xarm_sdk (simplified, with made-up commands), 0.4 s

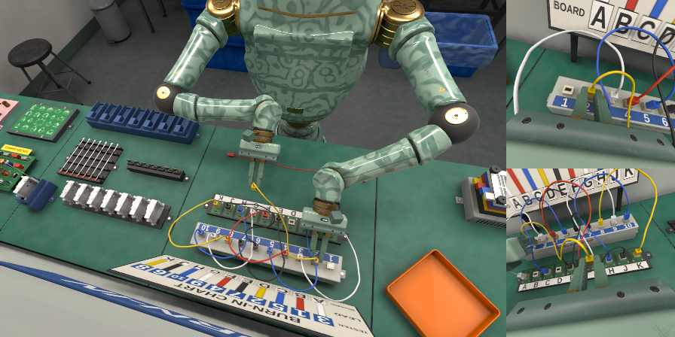R 483 -59 141, 81 1 -59, 1 -100 -1, 12. L 635 148 88, 82 1 -58, 1 -100 0, 13. Base. Camera 812 88 818, -47 -21 -86, -26 96 -9
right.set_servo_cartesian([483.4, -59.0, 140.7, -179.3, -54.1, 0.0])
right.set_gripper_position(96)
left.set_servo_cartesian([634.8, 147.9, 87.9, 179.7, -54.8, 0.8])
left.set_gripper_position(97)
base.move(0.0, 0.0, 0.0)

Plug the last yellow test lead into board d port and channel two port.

right.set_servo_cartesian([485.4, -58.4, 141.5, -179.4, -54.1, 0.1])
right.set_gripper_position(0)
left.set_servo_cartesian([635.2, 147.9, 89.4, 179.5, -54.5, 0.9])
left.set_gripper_position(213)
